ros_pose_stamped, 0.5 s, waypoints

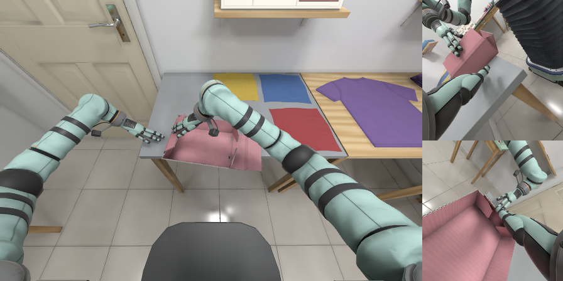R 493 60 842, 8 -15 -99, 17 98 -13, 25, tips 47 88 62, 23 120 82, 4 129 85. L 521 300 759, 0 0 -100, 7 100 0, 23, tips 47 -88 62, 22 -118 85, 3 -128 86. Base. Head 0 45. Camera 181 2 1280, 54 0 -84, 0 -100 0
right_pose: {position: {x: 0.4933, y: 0.0600, z: 0.8422}, orientation: {x: 0.081, y: 0.993, z: -0.071, w: 0.047}}
right_gripper: {position: 0.0245}
right_thumb: {thumb_x: 0.0465, thumb_y: 0.0876, thumb_z: 0.0622}
right_index: {index_x: 0.0226, index_y: 0.1202, index_z: 0.0815}
right_middle: {middle_x: 0.0040, middle_y: 0.1293, middle_z: 0.0854}
left_pose: {position: {x: 0.5213, y: 0.3003, z: 0.7585}, orientation: {x: -0.033, y: -0.999, z: 0.001, w: 0.000}}
left_gripper: {position: 0.0229}
left_thumb: {thumb_x: 0.0469, thumb_y: -0.0875, thumb_z: 0.0621}
left_index: {index_x: 0.0219, index_y: -0.1177, index_z: 0.0849}
left_middle: {middle_x: 0.0034, middle_y: -0.1282, middle_z: 0.0859}
base: {forward: 0.0000, left: 0.0000, turn_left: 0.000}
head: {pan: 0.001, tilt: 0.787}

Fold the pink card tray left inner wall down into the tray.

right_pose: {position: {x: 0.4918, y: 0.0504, z: 0.8432}, orientation: {x: 0.081, y: 0.993, z: -0.074, w: 0.047}}
right_gripper: {position: 0.0255}
right_thumb: {thumb_x: 0.0472, thumb_y: 0.0865, thumb_z: 0.0622}
right_index: {index_x: 0.0216, index_y: 0.1203, index_z: 0.0824}
right_middle: {middle_x: 0.0042, middle_y: 0.1285, middle_z: 0.0860}
left_pose: {position: {x: 0.5213, y: 0.3003, z: 0.7583}, orientation: {x: -0.034, y: -0.999, z: 0.002, w: 0.001}}
left_gripper: {position: 0.0230}
left_thumb: {thumb_x: 0.0469, thumb_y: -0.0877, thumb_z: 0.0621}
left_index: {index_x: 0.0221, index_y: -0.1201, index_z: 0.0816}
left_middle: {middle_x: 0.0034, middle_y: -0.1284, middle_z: 0.0858}
base: {forward: -0.0001, left: 0.0000, turn_left: 0.000}
